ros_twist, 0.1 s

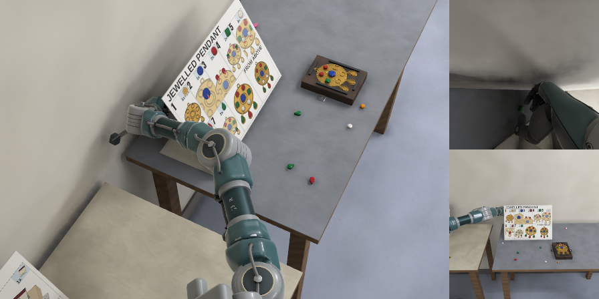R 435 -766 10, -40 -24 -88, 53 -85 -1, 12, tips 18 28 107, 17 66 108, 6 44 74, -10 40 66, -22 39 59. Base. Camera -2 304 1471, 14 -56 -81, -98 -19 -3

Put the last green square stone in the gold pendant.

twist: {linear: {x: -0.018, y: -0.036, z: -0.011}, angular: {x: 0.00, y: 0.00, z: 0.00}}
gripper: {position: 0.012}
thumb: {thumb_x: 0.000, thumb_y: 0.000, thumb_z: 0.000}
index: {index_x: 0.000, index_y: 0.000, index_z: 0.000}
middle: {middle_x: 0.000, middle_y: 0.000, middle_z: 0.000}
ring: {ring_x: 0.000, ring_y: 0.000, ring_z: 0.000}
little: {little_x: 0.000, little_y: 0.000, little_z: 0.000}
cmd_vel: {linear: {x: 0.000, y: 0.000}, angular: {z: 0.00}}
